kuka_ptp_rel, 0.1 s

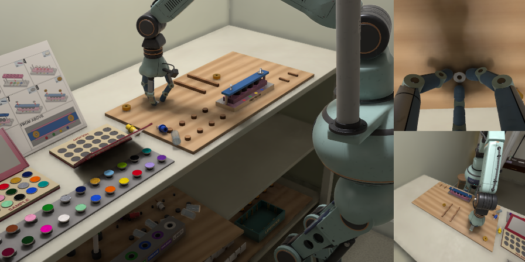R joints -19 51 75 -3 47 -37, 560 196 27, 0 0 -100, 54 84 0, 24, tips 0 -20 146, 18 10 147, -18 10 147. Torso joints 277. Base. Camera -527 1275 779, 56 -66 -50, -77 -64 -1

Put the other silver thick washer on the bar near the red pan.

PTP_REL {A1 0.00, A2 0.03, A3 -0.07, A4 0.00, A5 0.05, A6 0.01}
GRIP(24.6)
